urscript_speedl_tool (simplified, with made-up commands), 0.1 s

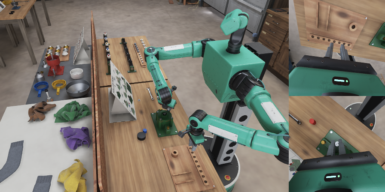R 173 976 1101, 22 89 40, 87 1 -50, 12. L 262 926 733, 1 100 0, -27 0 96, 24. Base. Camera 1083, 0 62 78, 100 -1 0

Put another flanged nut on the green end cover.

right: speedl(in_tool([0.007, 0.001, 0.003, -0.01, 0.04, -0.01]), a=5)
right: rq_move(254)
left: speedl(in_tool([-0.003, -0.002, -0.001, 0.00, 0.00, 0.00]), a=5)
left: rq_move(199)
set_base([0.000, 0.000, 0.00])
